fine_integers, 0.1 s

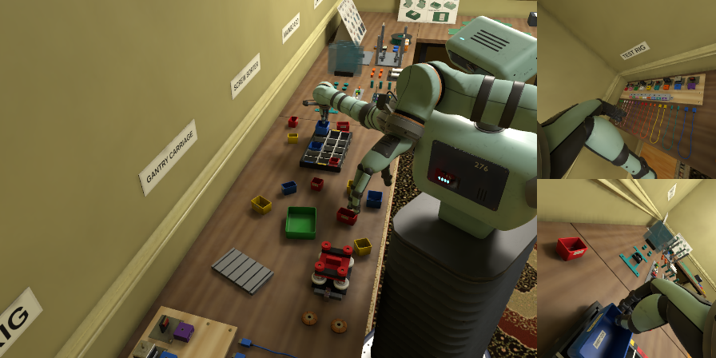R -268 -792 76, 2 3 -100, -85 -53 -3, 0, tips 13 33 104, 20 44 105, 5 44 106. L 468 -10 514, 0 1 -100, -100 0 0, 81, tips 13 10 103, 18 -89 104, 3 -90 105. Base. Camera 974 327 985, -51 -63 -59, -76 65 -4
-26820,-79164,7555,-27214,15033,-12,0,1258,3279,10435,1990,4403,10544,451,4367,10577,46763,-972,51401,-22217,22185,90,8060,1270,1031,10332,1782,-8904,10426,344,-8953,10525,0,0,0

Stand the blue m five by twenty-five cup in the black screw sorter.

-26839,-79132,6682,-27213,15015,3,0,1368,4368,10034,1814,3829,10341,434,3820,10324,46781,-970,51393,-22227,22194,102,8060,1270,1031,10332,1782,-8903,10426,344,-8953,10525,3,1,2
